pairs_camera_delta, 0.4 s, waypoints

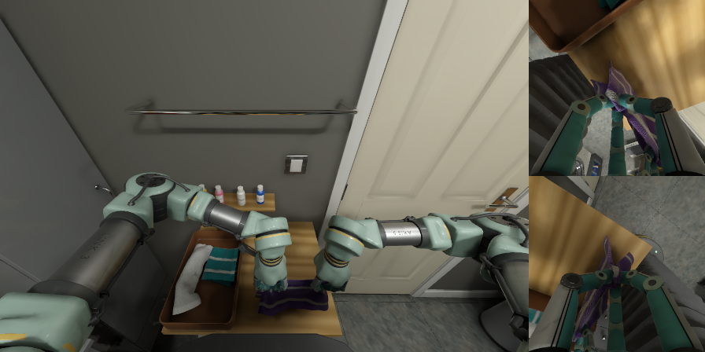R 179 324 526, 0 82 58, -1 58 -82, 6, tips 0 -13 144, 5 5 145, -12 4 146. L 15 323 528, 0 82 57, 1 -57 82, 6, tips 0 12 143, 6 -6 145, -12 -6 146. Base. Head 0 35. Camera 709, 0 -82 -58

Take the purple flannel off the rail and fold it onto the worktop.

R: position x=+1 y=+28 z=+128 rotation rx=+0.2 ry=+0.0 rz=-0.1 grip=-6 thumb thumb_x=+0 thumb_y=+10 thumb_z=-5 index index_x=-15 index_y=-10 index_z=-11 middle middle_x=+21 middle_y=-9 middle_z=-13 | L: position x=+0 y=+30 z=+127 rotation rx=+0.0 ry=+0.0 rz=-0.1 grip=-6 thumb thumb_x=+0 thumb_y=-10 thumb_z=-4 index index_x=-16 index_y=+12 index_z=-12 middle middle_x=+21 middle_y=+11 middle_z=-13 | head pan=-0.1 tilt=+0.0
